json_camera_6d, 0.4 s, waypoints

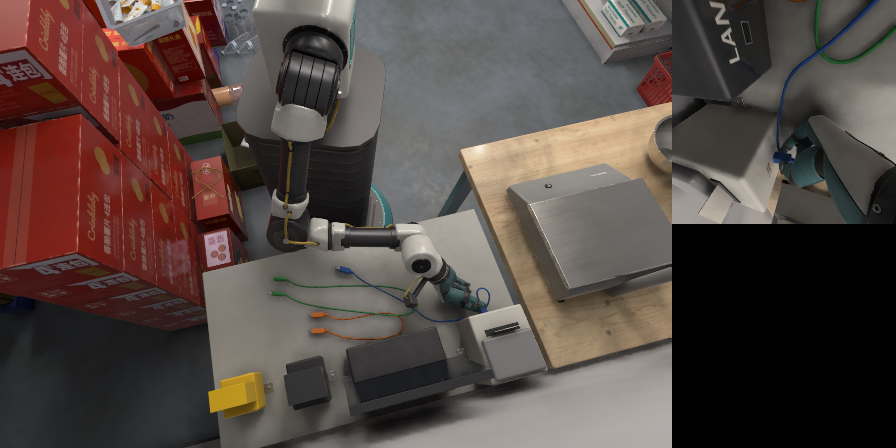R 354 207 923, 89 43 -14, -3 36 93, 0, tips 8 41 122, 15 63 126, 7 45 62, -10 43 56, -22 42 51. Base. Camera 1844, -3 -37 -93
{"arm": {"position": [0.354, 0.207, 0.923], "rotation": [-0.455, 0.824, -0.338, -0.030, 0.365, 0.931], "gripper": 0.000, "thumb": [0.008, 0.041, 0.122], "index": [0.015, 0.063, 0.126], "middle": [0.007, 0.045, 0.062], "ring": [-0.010, 0.043, 0.056], "little": [-0.022, 0.042, 0.051]}, "base": [0.000, 0.000, 0.000]}

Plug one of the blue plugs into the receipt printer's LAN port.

{"arm": {"position": [0.355, 0.207, 0.924], "rotation": [-0.458, 0.815, -0.354, -0.032, 0.383, 0.923], "gripper": 0.000, "thumb": [0.019, 0.071, 0.107], "index": [0.022, 0.026, 0.108], "middle": [0.007, 0.045, 0.063], "ring": [-0.010, 0.043, 0.056], "little": [-0.022, 0.042, 0.052]}, "base": [0.000, 0.000, 0.000]}
